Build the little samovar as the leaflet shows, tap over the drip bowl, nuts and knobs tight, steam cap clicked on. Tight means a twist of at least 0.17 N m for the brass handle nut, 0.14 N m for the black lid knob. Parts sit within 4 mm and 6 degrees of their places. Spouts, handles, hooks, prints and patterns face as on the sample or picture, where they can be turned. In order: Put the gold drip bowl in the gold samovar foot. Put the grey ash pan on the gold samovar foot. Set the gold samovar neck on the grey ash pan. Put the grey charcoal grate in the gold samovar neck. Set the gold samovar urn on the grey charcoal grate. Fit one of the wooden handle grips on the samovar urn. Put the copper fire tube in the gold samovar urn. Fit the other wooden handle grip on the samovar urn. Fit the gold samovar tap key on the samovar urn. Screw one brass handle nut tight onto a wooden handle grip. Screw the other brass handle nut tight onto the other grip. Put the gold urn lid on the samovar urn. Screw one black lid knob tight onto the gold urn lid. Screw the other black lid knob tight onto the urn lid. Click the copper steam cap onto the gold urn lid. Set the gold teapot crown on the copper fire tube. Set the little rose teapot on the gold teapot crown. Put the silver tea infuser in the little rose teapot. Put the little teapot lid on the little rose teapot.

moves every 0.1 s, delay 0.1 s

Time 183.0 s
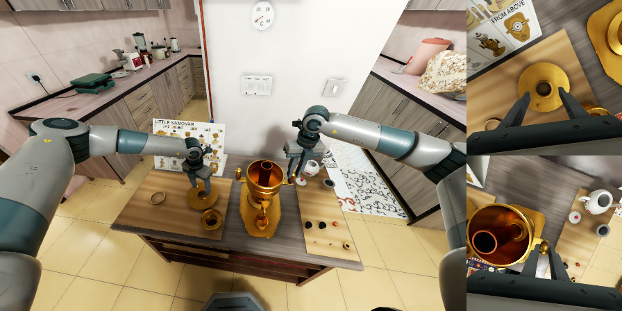C543 R563632359499600500600501496024e633570312 L460668365500600500588500453075e393562327

R498499499499567500500e498502502
R498499499499567500500
R498499499499566500500
R498499499499565500500
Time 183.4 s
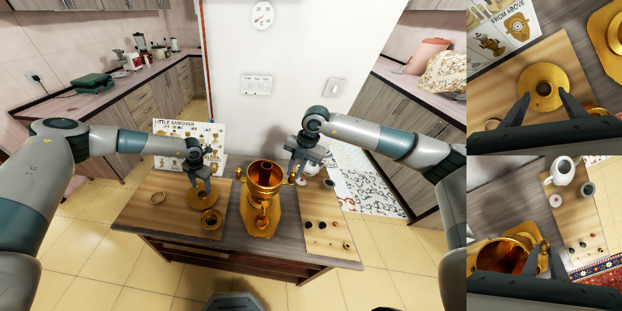C543 R563632359499600500572500430024e633571312 L460667365500600500588500453075e393562328

R499499499500555500500
R499499499500545500500
R499499498500536500500
R499499498499532500500
